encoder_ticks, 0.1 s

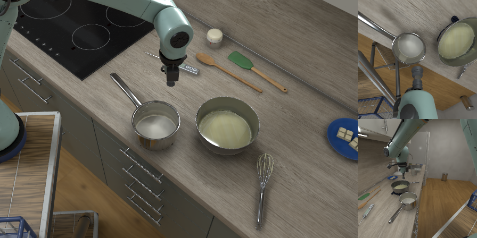R joints 85 23 10 102 -5 56 -73, 310 -586 1155, 0 1 -100, 0 -100 -1, 40. Camera -395 -510 1973, 58 -9 -81, -8 -100 5
3017,2304,2164,3209,1993,2686,1218,40

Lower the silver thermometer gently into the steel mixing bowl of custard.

2965,2343,2168,3190,1983,2666,1277,40
